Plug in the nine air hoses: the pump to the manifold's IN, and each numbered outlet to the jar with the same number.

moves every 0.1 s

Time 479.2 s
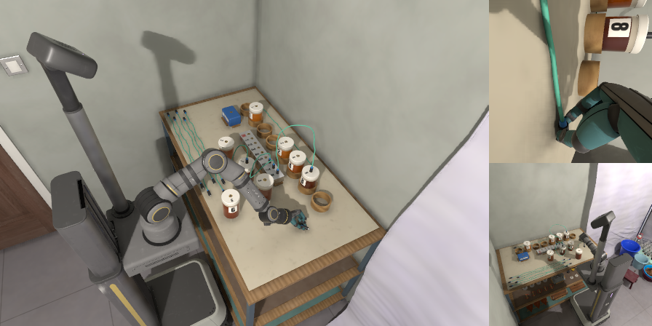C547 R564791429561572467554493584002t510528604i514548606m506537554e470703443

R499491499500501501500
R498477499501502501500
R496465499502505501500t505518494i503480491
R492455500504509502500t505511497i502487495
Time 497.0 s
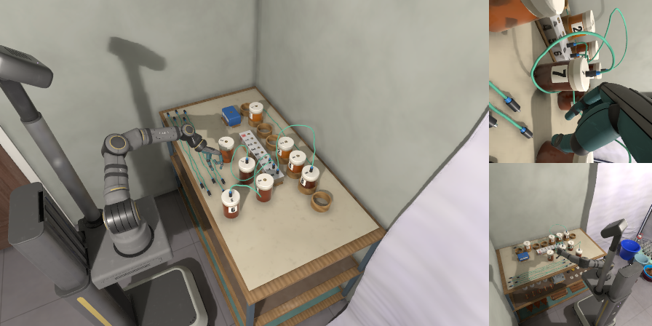C547 R467764490516584448597496522015t513520605i513559605m505536562e378700456

R515516513487483495500
R514523514487483495500
R514531513489485495500
R511539510492489496500e505536508
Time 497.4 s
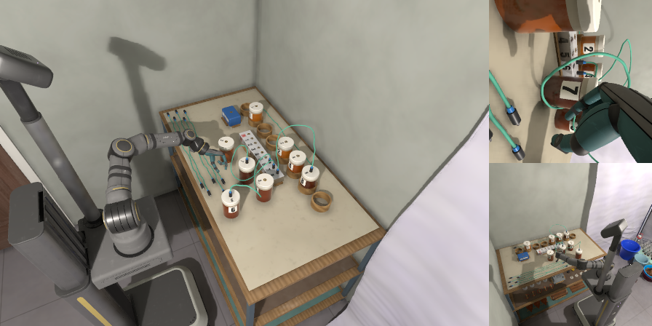C547 R472772494531574440591495541015t513520605i513559605m505536562e381708459

R507540505495493497500
R503535502
R501526500
R501515500
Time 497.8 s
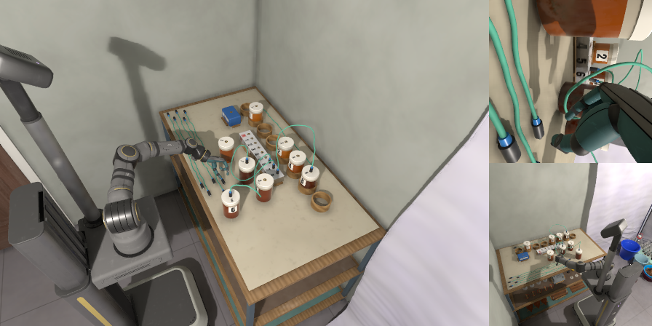C547 R474784495535571439589494545015t513520605i513559605m505536562e382718460

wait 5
R500499499
hold
hold
hold
R500504498501502500500
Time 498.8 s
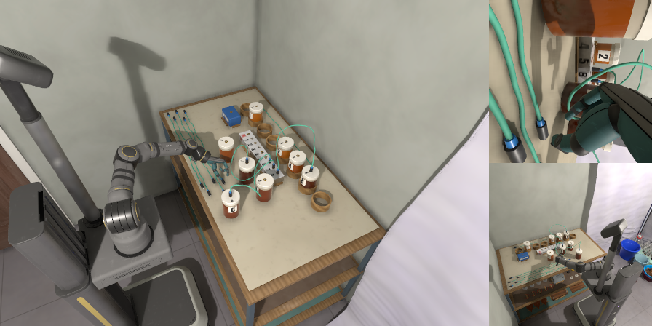C547 R474784495535572440589494545015t513520605i513559605m505536562e382719460

R499509497501504500500
R499513497501504500500
R500512499500503500500
R502509499
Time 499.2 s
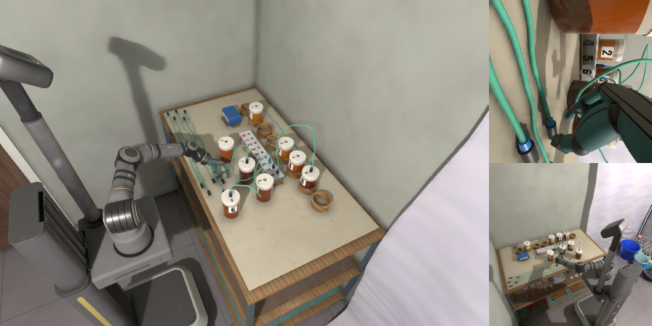C547 R473788495533572439591494541015t513520605i513559605m505536562e383721461

R503506501
R504506501
R503508500
hold
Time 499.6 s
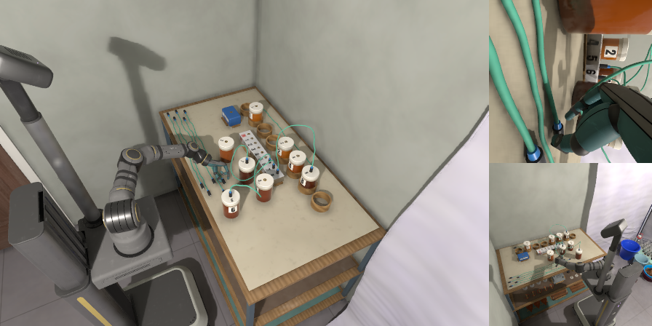C547 R474791495532572438591494541015t513520605i513559605m505536562e385724461

hold
R501502499
Rt501503500i500498500
Rt501506500i500496500
Ri500495500
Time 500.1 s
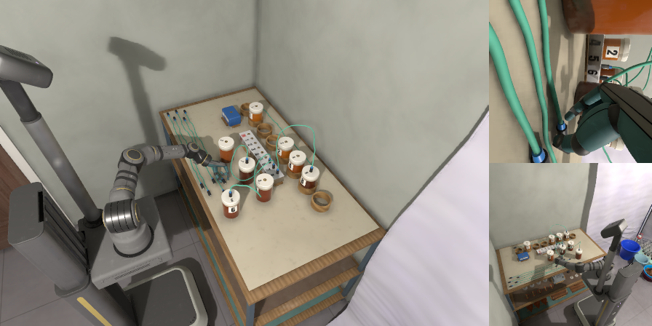C547 R474791495532572438591494541012t510522605i513557605m505536562e385724461

R501501499t502506500i500495500
Rt502507500i500495500
Rt503507500i501495500
Rt503507499i501495500
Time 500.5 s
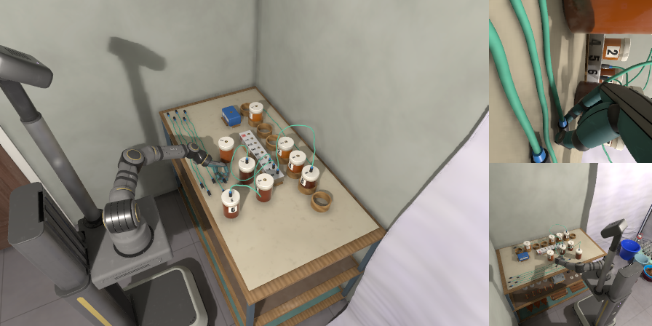C547 R474791495532572438591494541005t510526605i513551606m505536562e385724461

Rt503508499i501495500
Rt502504499i500498499
Rt503512496i502489496m500500499
Rt504521492i504481491m500500497
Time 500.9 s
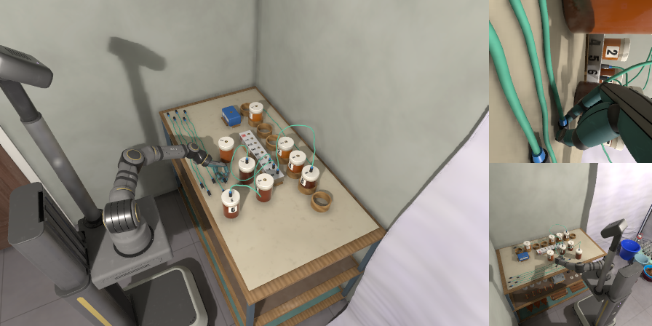C547 R474791495532572438591494541002t511529605i514550605m505536562e385724461

Rt505527488i505475488
Rt504525489m500500497
Ri497478489m500500497
Rt510522490i502476488
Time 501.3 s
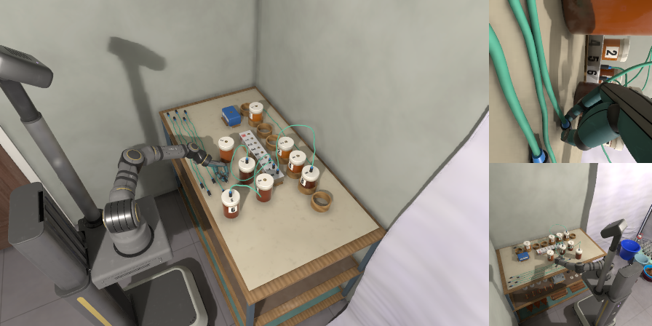C547 R474791495533572438591494541000t505532603i513550605m505536558e385724461

Rt511523490m500500497
hold
hold
Rm500500498
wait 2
R501500499t505512496i502487495
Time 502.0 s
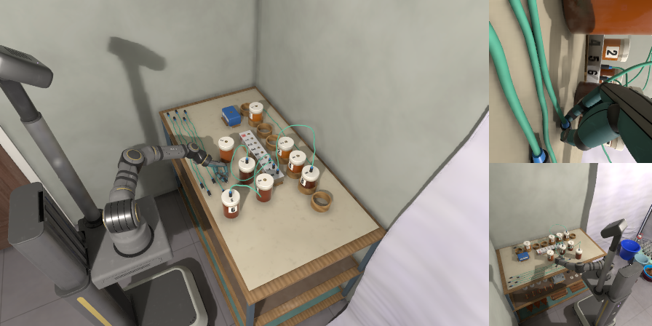C547 R474791495533572439591494541000t505531603i513549605m505536554e385724461

R501499500t499500500i500499500m500500501
R501498500t500499500i500501500
R500497500t501499500i500502500
R500496500t501499500i500502500
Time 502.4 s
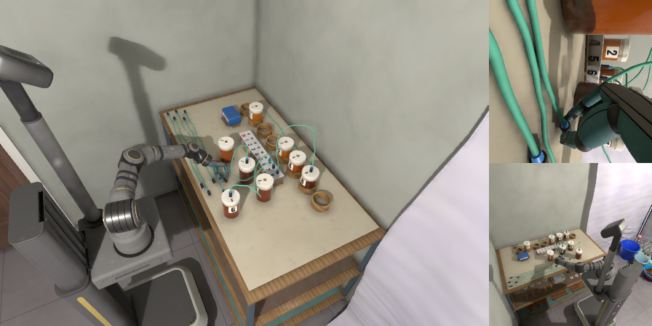C547 R474791495532572438591494541003t505529604i513551605m505536555e386724461

R500493499t501498500i500502500
R501487499t504491500i500508500m500500502
R501481499t505492501m500499503
R501482499t506494501i500504500m500500506
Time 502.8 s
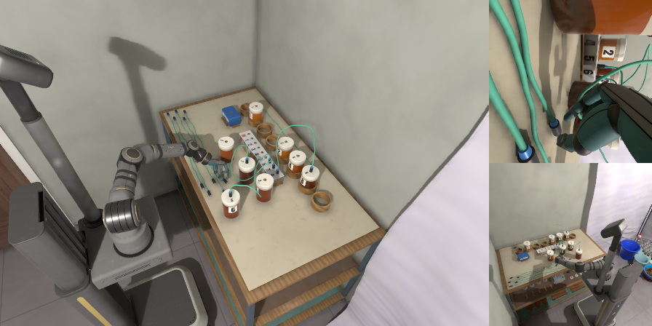C547 R474787495532572439591494541012t508523604i513558605m505536557e385721461

R501487499
R501494498m500501504
Rm500500502
Rt501500500m500500501
